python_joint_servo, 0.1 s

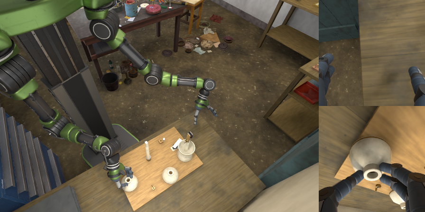R joints -17 -5 106 -38 -77 -89, 517 -149 876, 34 15 -93, -41 91 0, 25, tips 0 -21 145, 12 21 146, -12 20 146. L joints 35 30 58 38 -106 20, 619 457 874, 49 -12 -86, -44 -89 -13, 126, tips 0 75 145, 12 -74 147, -12 -74 147. Torso joints 690. Base. Camera 826 -237 1890, -40 45 -80, 76 65 -1
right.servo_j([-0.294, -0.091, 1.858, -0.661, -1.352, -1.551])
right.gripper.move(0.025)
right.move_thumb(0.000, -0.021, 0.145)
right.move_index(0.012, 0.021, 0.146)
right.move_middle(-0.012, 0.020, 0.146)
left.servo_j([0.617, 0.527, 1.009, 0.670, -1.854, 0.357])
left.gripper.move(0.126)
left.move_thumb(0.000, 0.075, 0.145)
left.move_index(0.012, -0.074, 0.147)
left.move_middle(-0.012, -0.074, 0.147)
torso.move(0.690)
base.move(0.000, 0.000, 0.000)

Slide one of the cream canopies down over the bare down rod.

right.servo_j([-0.300, -0.089, 1.886, -0.663, -1.376, -1.563])
right.gripper.move(0.009)
right.move_thumb(0.000, -0.011, 0.141)
right.move_index(0.012, 0.013, 0.144)
right.move_middle(-0.012, 0.012, 0.144)
left.servo_j([0.617, 0.526, 1.009, 0.670, -1.855, 0.357])
